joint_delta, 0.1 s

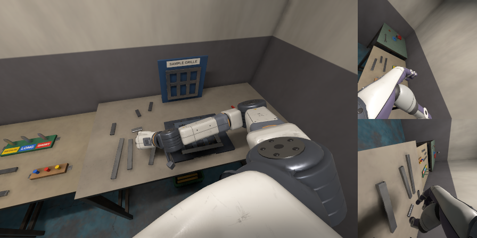R joints 46 53 -80 126 4 -53 9, 497 -137 87, 64 -27 -72, 38 93 -1, 22, tips 15 21 124, 15 73 125, 6 43 74, -10 40 66, -22 39 60. L joints 44 25 -22 135 2 -97 130, 572 182 462, 85 -51 -10, -48 -85 20, 96, tips 15 12 123, 21 -106 124, 4 -106 125, -13 -107 122, -28 -104 102. Torso joints 783. Base. Head -37 48. Camera 113 -47 643, 54 -40 -74, -60 -80 0

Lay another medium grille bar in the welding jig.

R519396491443500454496500t500500500i500500500m500500500r500501499l500500500 L498501500501500502500500 B500500500 E501500
